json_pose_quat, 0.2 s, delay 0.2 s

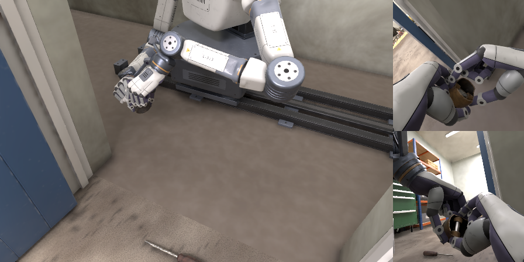R 483 191 221, -1 97 -24, 66 19 73, 20, tips 11 22 123, 16 70 125, 6 45 63, -10 43 56, -22 42 51. L 486 203 211, 8 -7 -99, -100 -1 -8, 25, tips 15 -18 124, 16 -73 125, 6 -45 64, -10 -42 57, -22 -42 52. Base. Camera 744 891 746, -42 -61 -67, -82 57 1
{"right": {"position": [0.483, 0.191, 0.221], "rotation": [0.219, -0.273, -0.740, -0.574], "gripper": 0.020, "thumb": [0.011, 0.022, 0.123], "index": [0.016, 0.070, 0.125], "middle": [0.006, 0.045, 0.063], "ring": [-0.010, 0.043, 0.056], "little": [-0.022, 0.042, 0.051]}, "left": {"position": [0.486, 0.203, 0.211], "rotation": [0.007, -0.707, 0.705, -0.053], "gripper": 0.025, "thumb": [0.015, -0.018, 0.124], "index": [0.016, -0.073, 0.125], "middle": [0.006, -0.045, 0.064], "ring": [-0.010, -0.042, 0.057], "little": [-0.022, -0.042, 0.052]}, "base": [0.000, 0.000, 0.000]}

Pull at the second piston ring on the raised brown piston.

{"right": {"position": [0.483, 0.191, 0.222], "rotation": [0.219, -0.273, -0.739, -0.575], "gripper": 0.005, "thumb": [0.020, 0.064, 0.105], "index": [0.021, 0.034, 0.109], "middle": [0.006, 0.044, 0.063], "little": [-0.021, 0.041, 0.052]}, "left": {"position": [0.486, 0.202, 0.206], "gripper": 0.010, "thumb": [0.018, -0.046, 0.116], "index": [0.019, -0.045, 0.117], "middle": [0.006, -0.044, 0.063], "ring": [-0.011, -0.043, 0.056], "little": [-0.022, -0.042, 0.051]}}
